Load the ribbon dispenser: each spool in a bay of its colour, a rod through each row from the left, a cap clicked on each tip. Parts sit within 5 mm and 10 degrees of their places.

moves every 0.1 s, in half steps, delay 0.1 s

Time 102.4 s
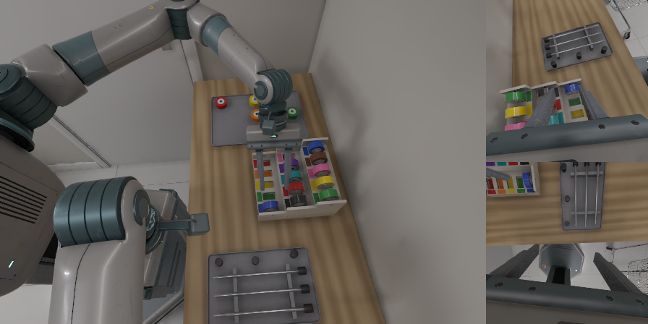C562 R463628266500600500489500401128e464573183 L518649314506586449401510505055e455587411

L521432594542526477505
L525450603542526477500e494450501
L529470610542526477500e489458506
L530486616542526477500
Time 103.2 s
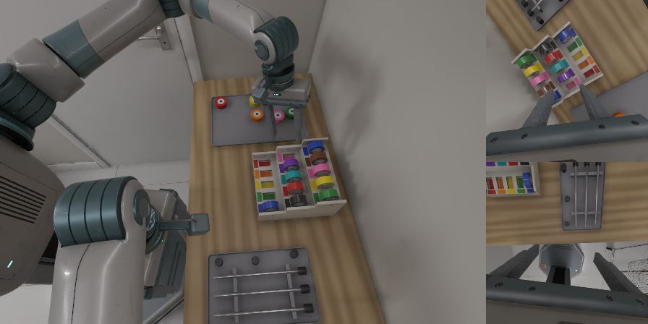C562 R463628267500600500489500401128e464573183 L528641349521597487412525540060e450577415

L535550632542526477500e476516523
L535556630542526477500e476520523
L532562626542526477500e473528526
L531566622542526477500e471530526
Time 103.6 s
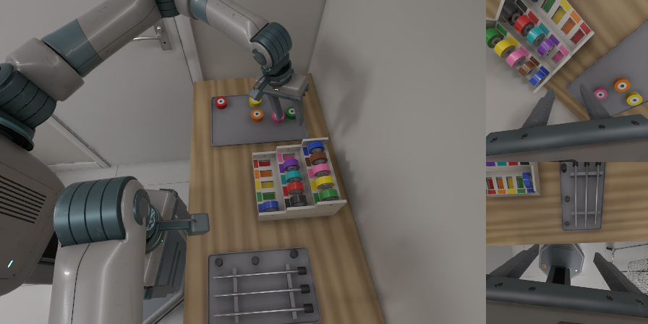C562 R463628267500600500489500401128e464573183 L534650370532595505422524558060e445580420

L530570616542526475500e472532524
L529572610542526475500
L527570603542526475500
L523568593542526477500
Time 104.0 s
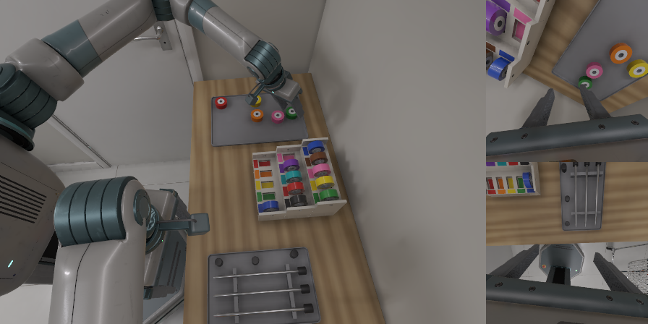C562 R463628267500600500489500401128e464573183 L539662389546586520434519573060e440585424

L521566581542526477500
L519560570542526477500
L514554558540524475500
L511548545538524476500
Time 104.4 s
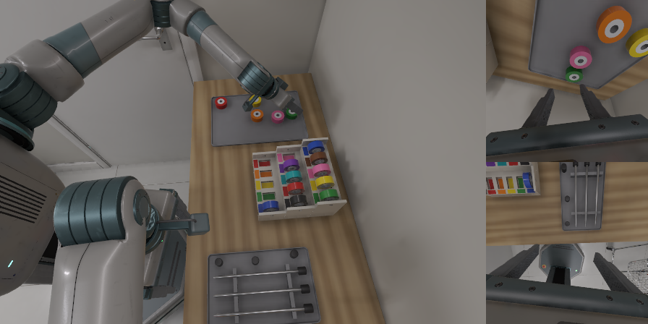C562 R463628267500600500489500401128e464573183 L543673401560574531447508584060e437591426

L506538529531518481500
L503522514520512488500
hold
hold
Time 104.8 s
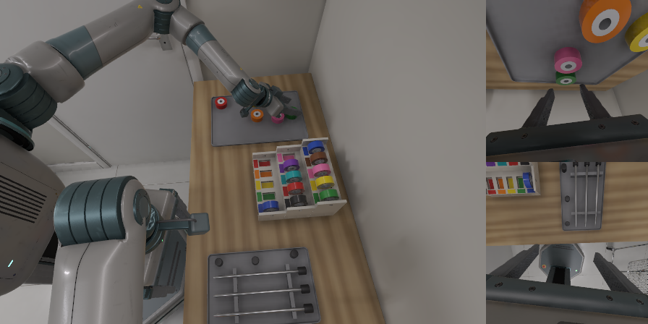C562 R463628267500600500489500401128e464573183 L544678405568564535455500589060e436595426

hold
hold
L498510500
L498522500
L498532500500502500500
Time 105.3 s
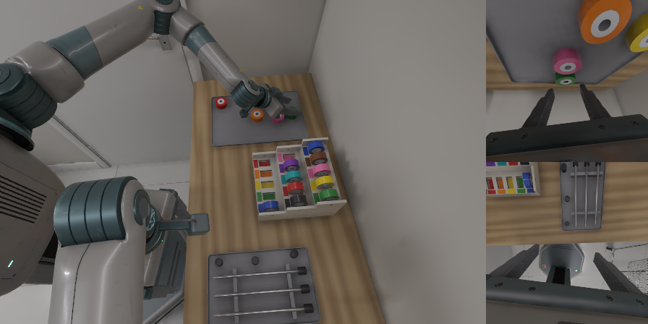C562 R463628267500600500489500401128e464573183 L544679405568564535455500589060e437596426

L498534500
L496534499
L496530499e514512489
L498520498e516504489
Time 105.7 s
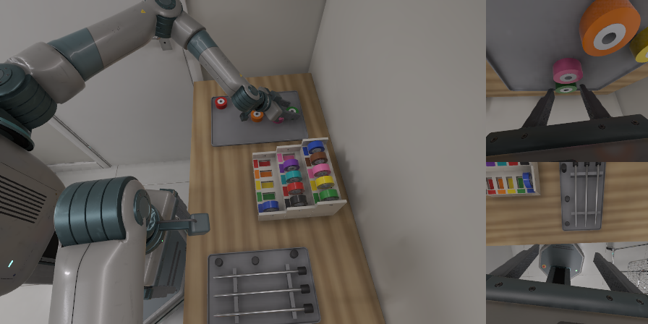C562 R463628267500600500489500401128e464573183 L544685405569564534455500590060e438599425

L498510498e512502491
hold
hold
hold
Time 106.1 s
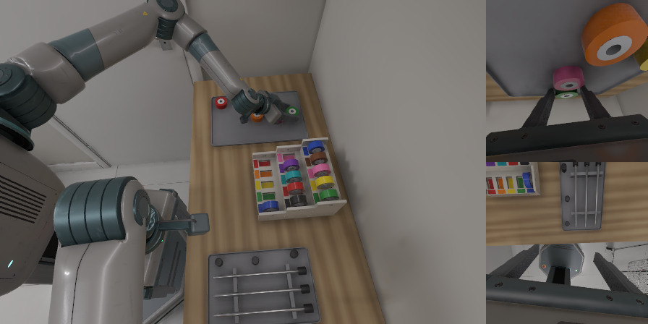C562 R463628267500600500489500401128e464573183 L544687405569564534455500589060e438598425

L498498498500500500486
hold
hold
hold
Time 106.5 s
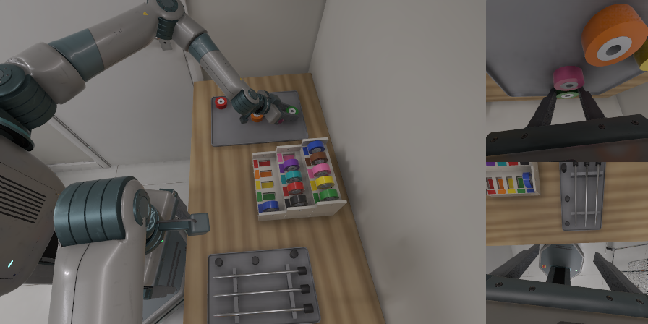C562 R463628267500600500489500401128e464573183 L544687405569564534455500589049e438598425

L496482493496498503500
L495456485489494506495
L490432471480486510500
L486422460471480516500
L480426445465478519500
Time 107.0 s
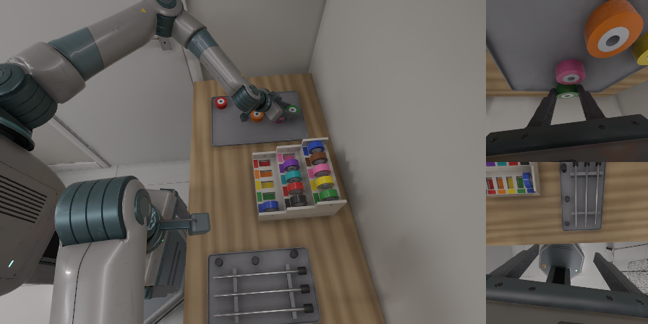C562 R463628267500600500489500401128e464573183 L543681403565569533452504587049e438594426

L478430433462476522500
L473436420460476523500
L471438410460474523500
L468440403460474525500
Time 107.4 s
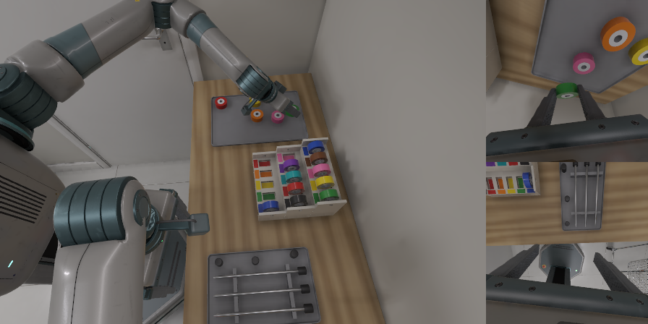C562 R463628267500600500489500401128e464573183 L540670393552582525439515578049e439588425

L466442397460474525500e532464475
L463448391460474525500
L462452385460476523500
L461456381460476523500
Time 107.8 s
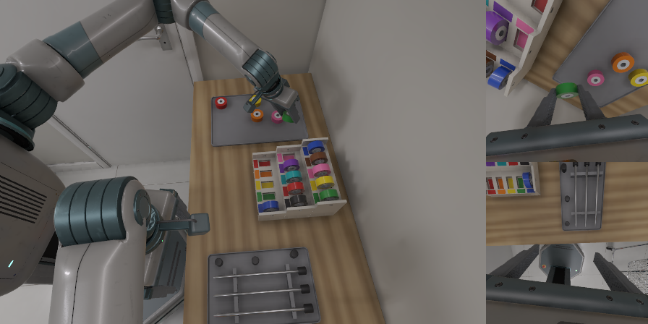C562 R463628267500600500489500401128e464573183 L535662377538592512427522564049e444583421

L459462380458476523500
L458468378458474523500
L458474378458474523500e528496476
L460480377460474523500e529498474
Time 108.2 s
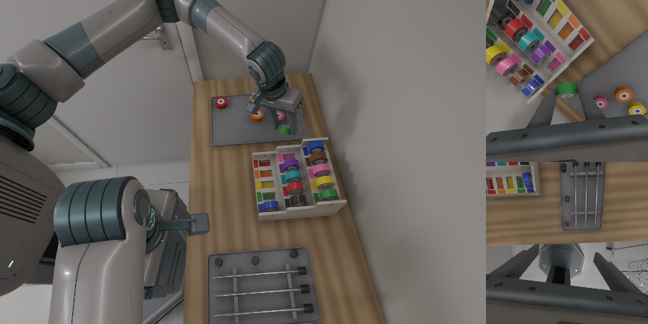C562 R463628267500600500489500401128e464573183 L528656358526596495416525548049e448582417

L461486381460474523500
L462494385460474523500
L463502391458476523500
L464510397458476523500
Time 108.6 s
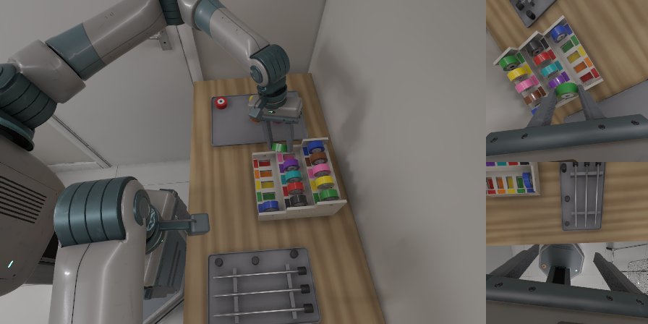C562 R463628267500600500489500401128e464573183 L522654339516596477407522530049e451583414

L468518403458476523500e511536492
L470528412458474523500e507538494
L473536420460474523500
L476548433460474523500
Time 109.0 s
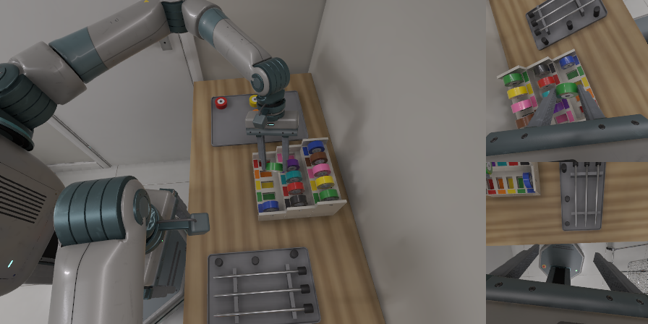C562 R463628267500600500489500401128e464573183 L517658324508590457402514512049e452589414

L480556445459474521500
L486562460463476518500
L490564473472482514500
L495552485482488510500
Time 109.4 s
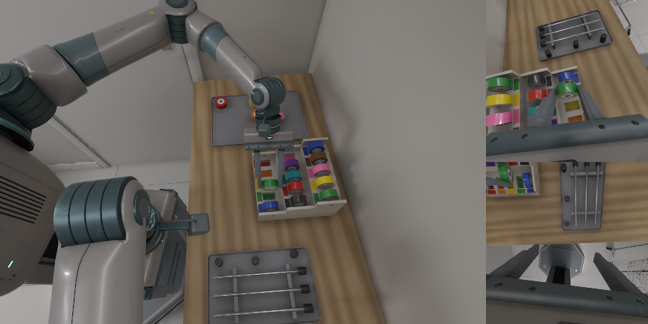C562 R463628267500600500489500401128e464573183 L515667316505580440400503496049e451599415

L496534491
hold
hold
hold
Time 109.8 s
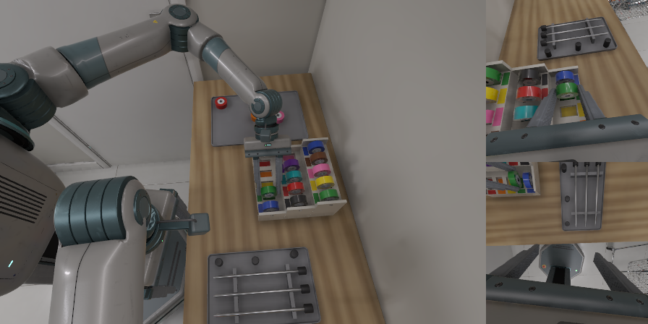C562 R463628267500600500489500401128e464573183 L514673314504577436400500493049e450602415

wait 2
L502502500
L502506500500500498500
L502510500
L500510498
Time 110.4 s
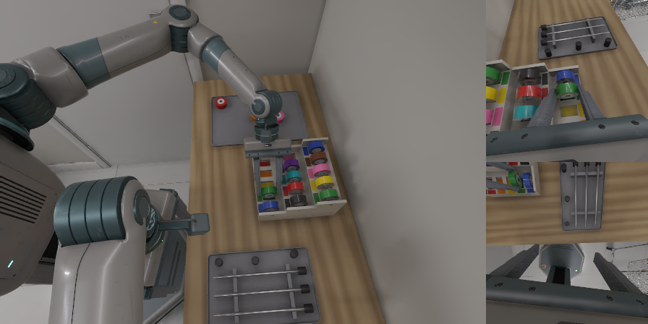C562 R463628267500600500489500401128e464573183 L515674315505577436400500493049e450603414

L498510498
L498512498
L498512498
L498510498
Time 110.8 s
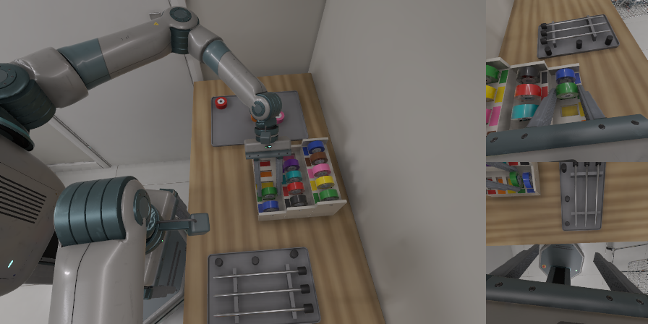C562 R463628267500600500489500401128e464573183 L515676315505576436400500493049e450604414

hold
hold
hold
hold
L498498498500500500510
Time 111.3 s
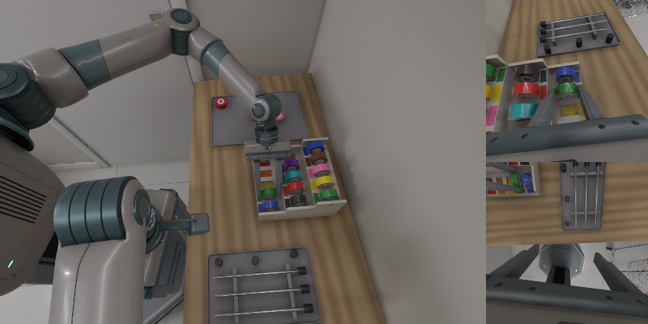C562 R463628267500600500489500401128e464573183 L515677315505576436400500493049e450605414

L498498498500500500506
hold
hold
L497482507504502499500e507482496
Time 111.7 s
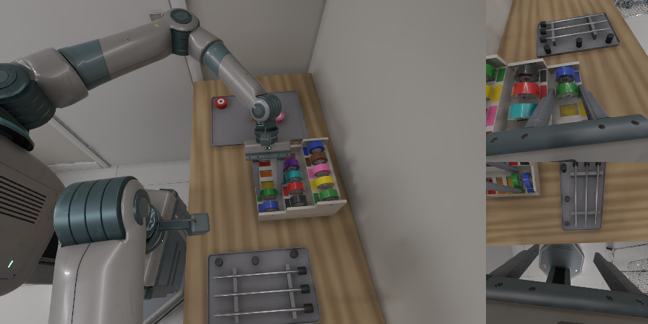C562 R463628267500600500489500401128e464573183 L515677315505576436400500493055e450605414

L496454521512502500500
L496432540522504499500
L492428559535504499500
L491438577544506497500
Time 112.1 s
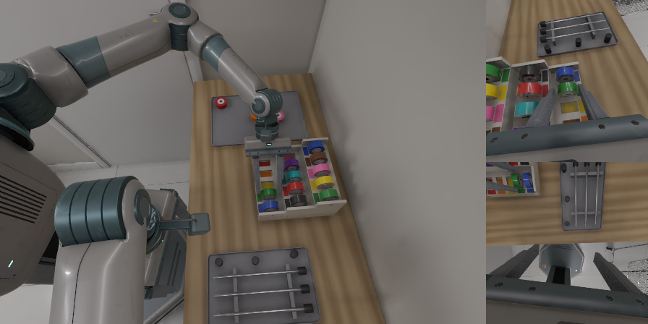C562 R463628267500600500489500401128e464573183 L515671318504580441400501494055e450597415

L489450594551506498500
L490460610553506497505
Re500502500 L489468623553506497500e491446508
L487478635551506498500e486452511
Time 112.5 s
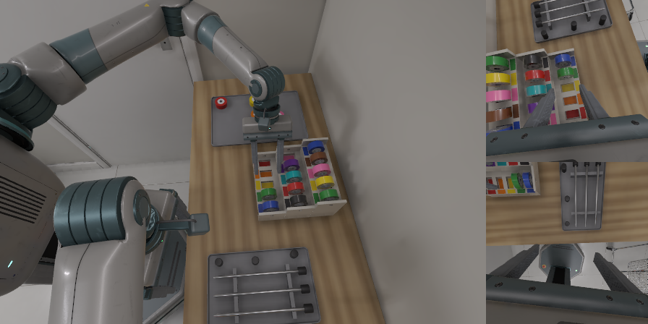C562 R463628267500600500489500401128e464573183 L514663333505593464400504498060e449588417

L485484644551506498500
L484492650553506499500
L483498655553506499500
L483504657553506499500
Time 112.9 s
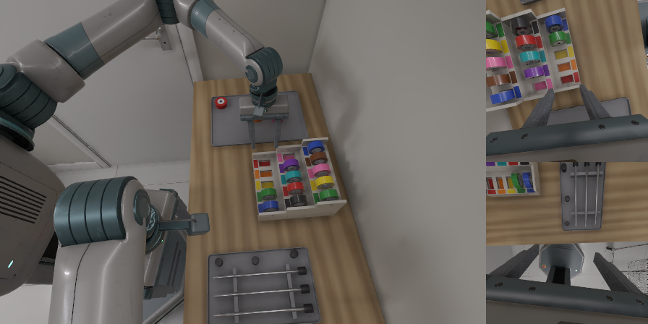C562 R463628267500600500489500401128e464573183 L512661356505599490400506502060e445582420

L484510661553506497500e473490520
L484516659553508497500
L485520656553508497500
L486524648553508499500
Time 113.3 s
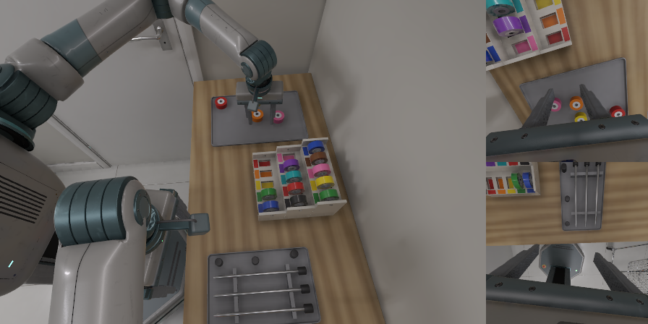C562 R463628267500600500489500401128e464573183 L510663382507598518400506508060e440582424

L486528642553506499500
L486532631553506497500
L486532621553506497500e502516500
L487534607553506497500
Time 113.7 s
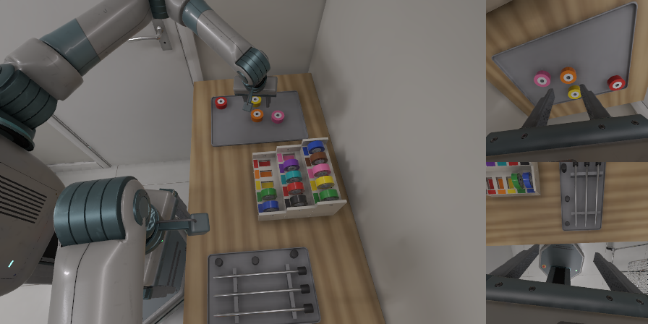C562 R463628267500600500489500401128e464573183 L508668404509589544401504512060e438584426

L488536592553506497500
L493538573551508498500
L495540554546508497500
L495534536536506499500
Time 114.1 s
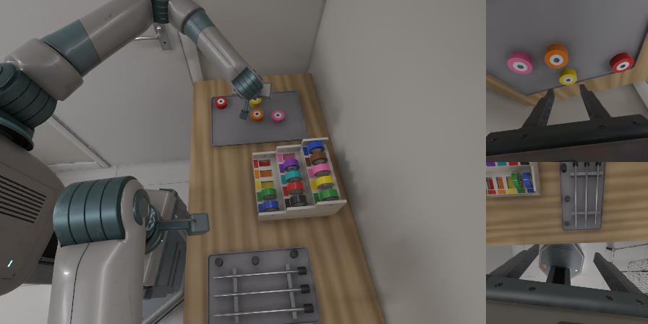C562 R463628267500600500489500401128e464573183 L507674419512574567401501517060e441588424

hold
hold
L498500500504500499500
hold
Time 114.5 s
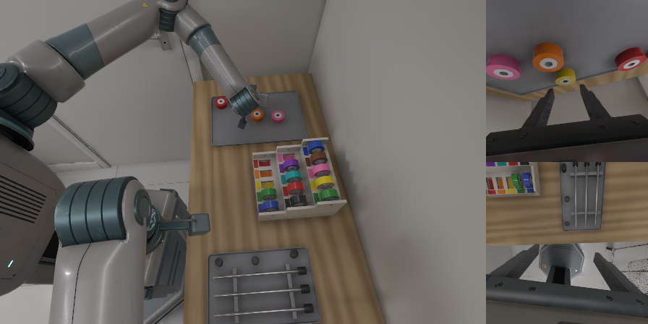C562 R463628267500600500489500401128e464573183 L507678423514565575402499519060e443590422

hold
L498510498
L498524498500500498500
L498534498
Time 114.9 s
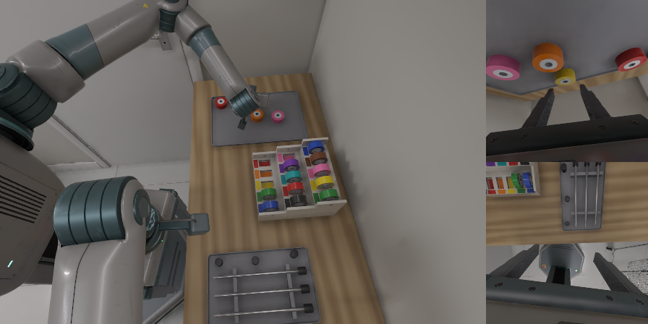C562 R463628267500600500489500401128e464573183 L507679423514564575402500519060e444591421

L498536498
L498534498
L498530498
L498522498
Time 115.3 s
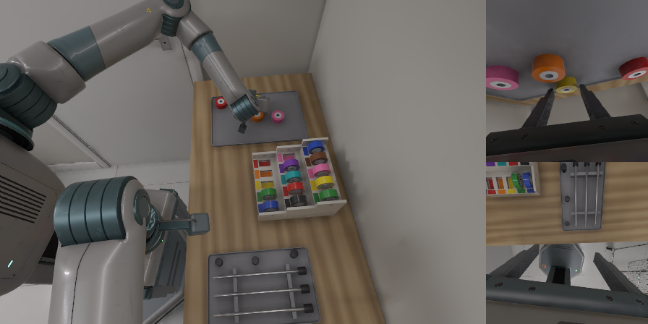C562 R463628267500600500489500401128e464573183 L507685423514564575402500519060e445594420

hold
hold
hold
L498500498500500500486
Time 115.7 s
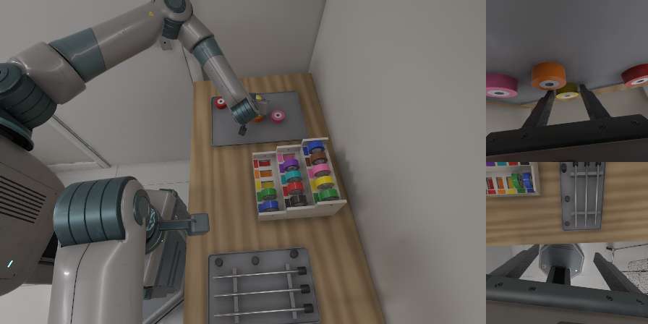C562 R463628267500600500489500401128e464573183 L507687423514564575402500519060e446595420

hold
hold
hold
L498486492494500499496e498486502
L500462480486498501500
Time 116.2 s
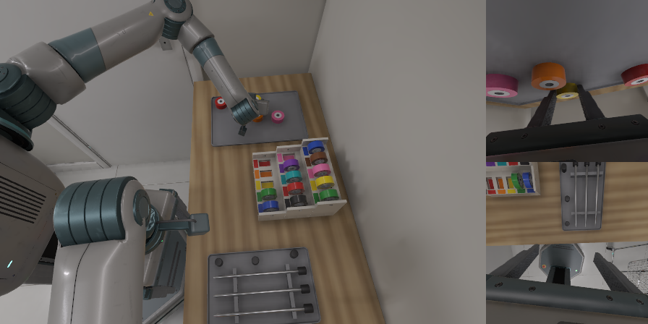C562 R463628267500600500489500401128e464573183 L507687423514564576402500519049e446595420

L501440463474498501500
L501430445464496501500
L501434428455494501500
L504440411451492502500
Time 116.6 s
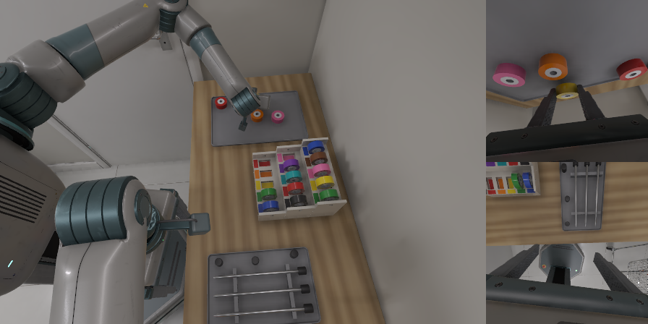C562 R463628267500600500489500401128e464573183 L507679417513574566401502517048e441589423

L507444396449492502500
L509446384449494502500e502472498
L508450372449494502500e509472492
L509452363447494503500
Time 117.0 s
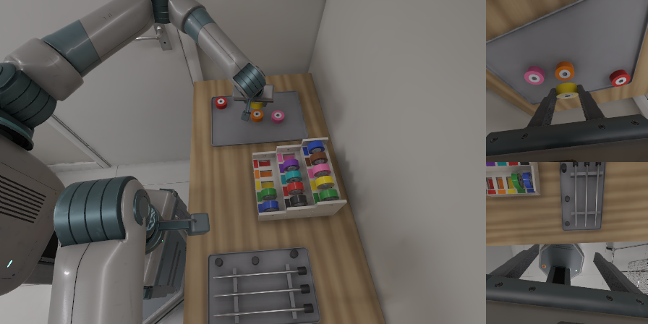C562 R463628267500600500489500401128e464573183 L508670401510589544401505512048e440584424

L509458357448494505500
L508462353447494503500
L510468349447494503500
L510474349449492502500
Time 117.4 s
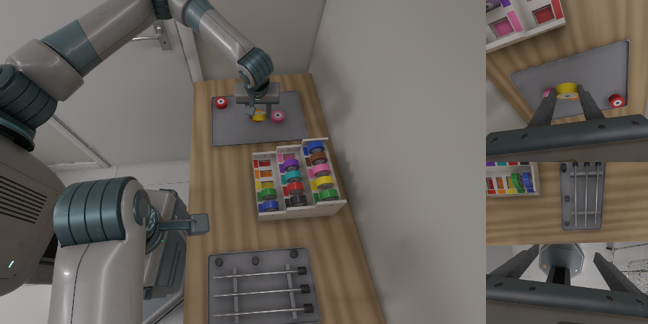C562 R463628267500600500489500401128e464573183 L510664379507598517400506507048e443582422

L508480349447492503500e528506478
L508486353447494503500e525508481
L510492359447494503500
L509500367447494503500
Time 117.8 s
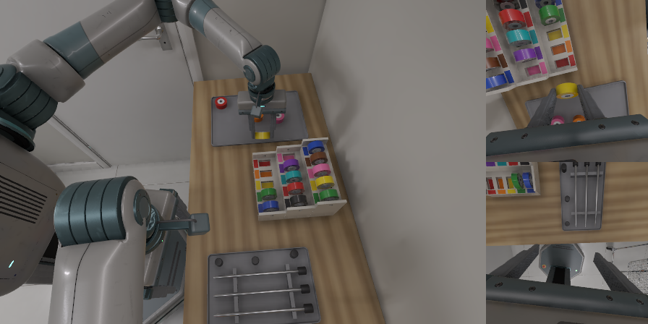C562 R463628267500600500489500401128e464573183 L511661355505599490400505502048e446583419

L507510378447492503500
L506518389447492501500
L504526403447492501500
L503534418449492500500
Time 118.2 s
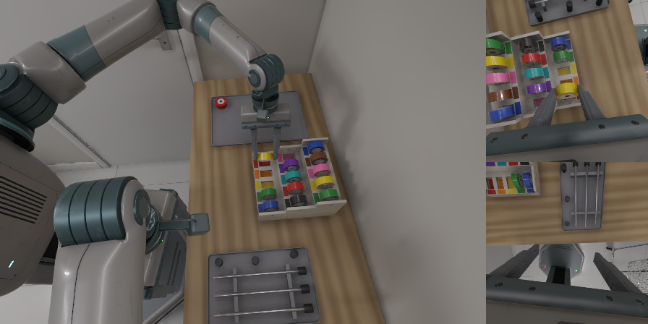C562 R463628267500600500489500401128e464573183 L513663336504593462400503497048e448590418

L503544436453494501500
L503552454459494500500
L503548473469496500500e490550502
L499532486e494526501
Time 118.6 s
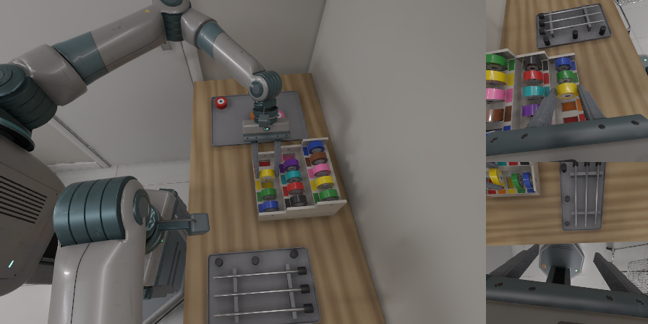C562 R463628267500600500489500401128e464573183 L514670325504580441400500493048e446600419

Le500512498
hold
hold
hold
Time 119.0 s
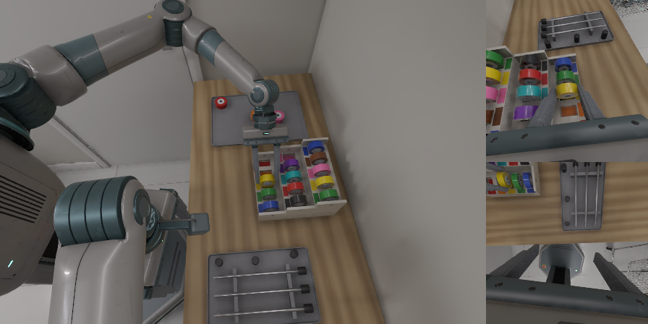C562 R463628267500600500489500401128e464573183 L514673324505577436400500492048e445601419

hold
L502502498
L504506497498500500500
L504510497
L502512498
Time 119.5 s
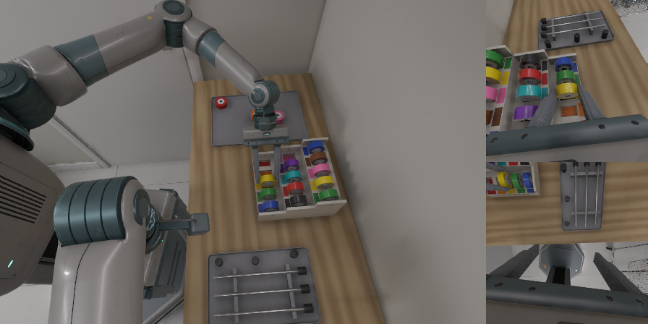C562 R463628267500600500489500401128e464573183 L514674324505577436400500492048e446602419

L500512498
L498512498
L498510498
L498506498
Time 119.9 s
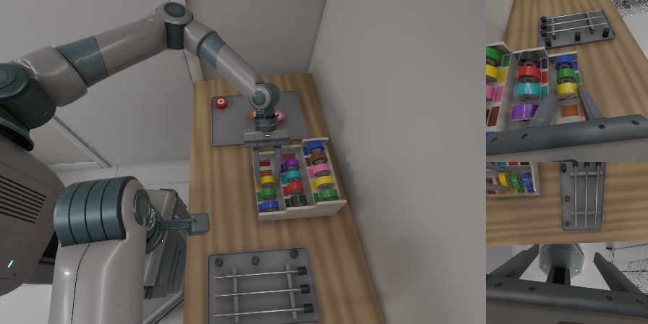C562 R463628267500600500489500401128e464573183 L514676324505576436400500492048e446603418

L498502498
hold
hold
L498498498500500500510
L498498498500500500507
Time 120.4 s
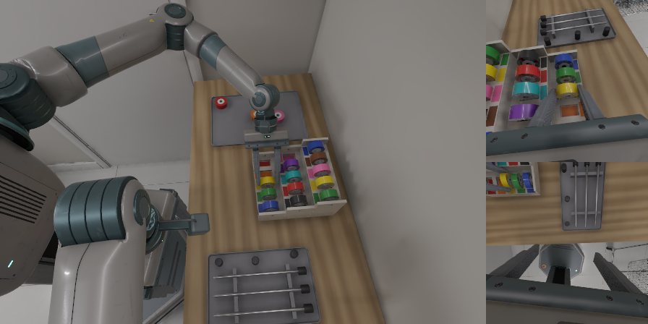C562 R463628267500600500489500401128e464573183 L514677324505576436400500492048e446603418

hold
hold
L498492498
L497460505
L499418515
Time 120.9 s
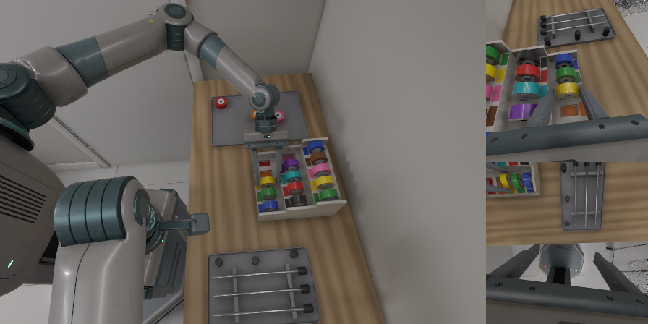C562 R463628267500600500489500401128e464573183 L514677324504576436400499492055e446603419

L503384532498496498500e480452522
L505374552496494499505
L510386580493490497500
L515406601493488497500
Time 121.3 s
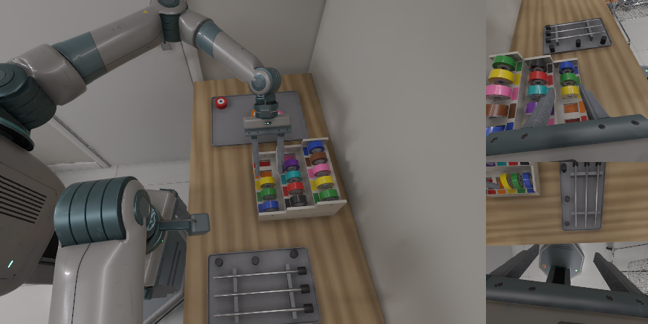C562 R463628267500600500489500401128e464573183 L515660330506576435400500490060e440596423

L519436621491488498500
L521464632492488500500e455494530
L522492638492490500500e458500525
L525514640494490499500
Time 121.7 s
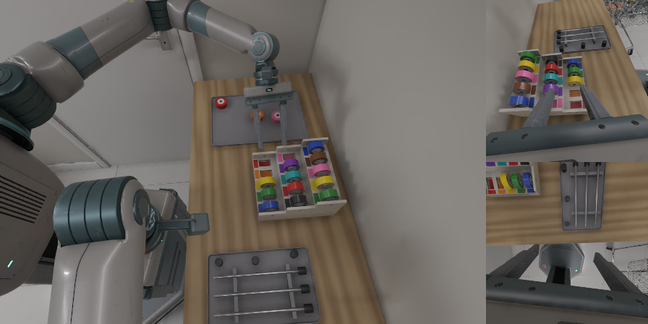C562 R463628267500600500489500401128e464573183 L519650349511573432401500484060e432594429

L524530638493490497500
L524542634493490497500
L523554630493488497500
L522564626495488497500
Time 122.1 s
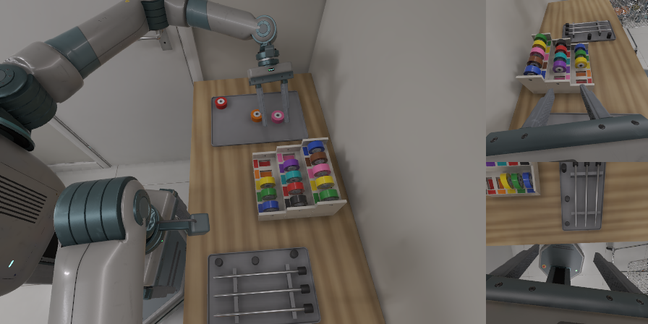C562 R463628267500600500489500401128e464573183 L523655371516569430402500479060e428597431

L521574620496488499500e514532487
L520580614493488497500e527538480
L518586598493486497500
L514588579493486497500
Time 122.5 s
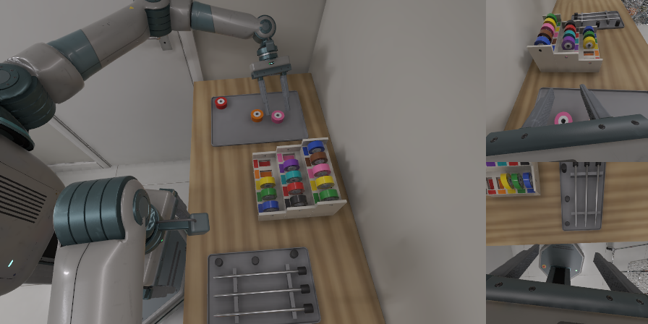C562 R463628267500600500489500401128e464573183 L527667391521566428404500472060e431602429

L509566551
L503538526
hold
hold
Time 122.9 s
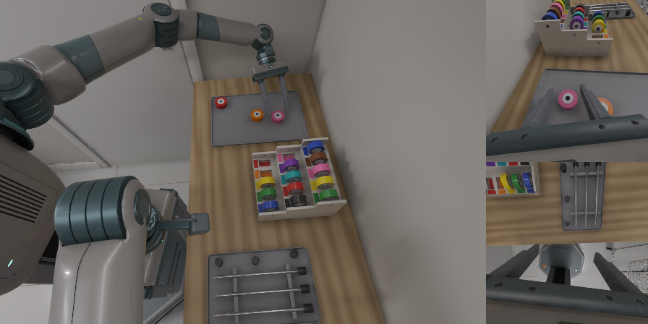C562 R463628267500600500489500401128e464573183 L529677399525564428405500467060e433608427

hold
hold
L497512496500498500500
L497524496
L497534496
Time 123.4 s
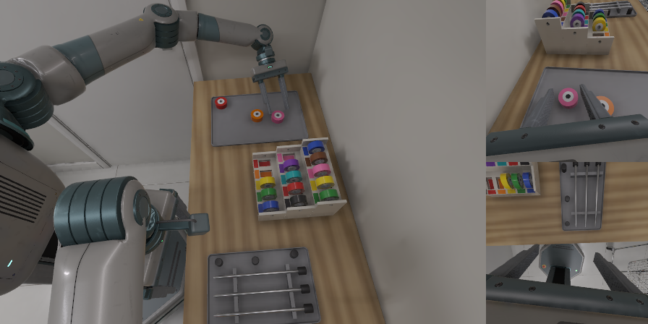C562 R463628267500600500489500401128e464573183 L529679399525565428406500467060e433608427

L497534496
L498534498e517534484
L498530498e511536483
L498522498500500500500e511528485
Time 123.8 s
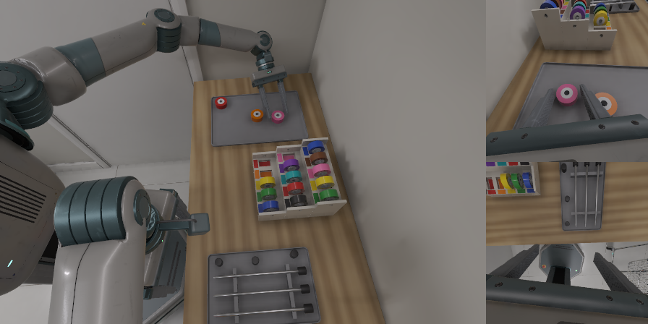C562 R463628267500600500489500401128e464573183 L529685399526564428406500467060e434612425

hold
hold
hold
hold
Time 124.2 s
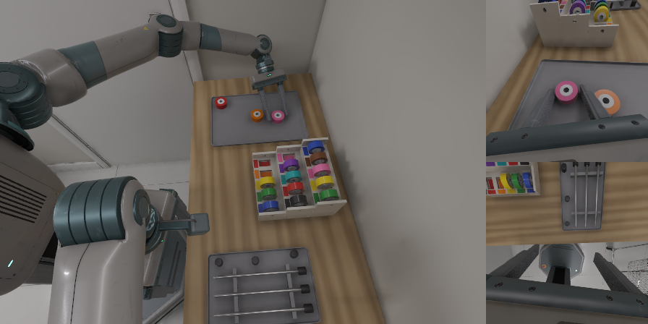C562 R463628267500600500489500401128e464573183 L529687399526564428406500467060e434614425

L498500498500500500485
hold
hold
hold
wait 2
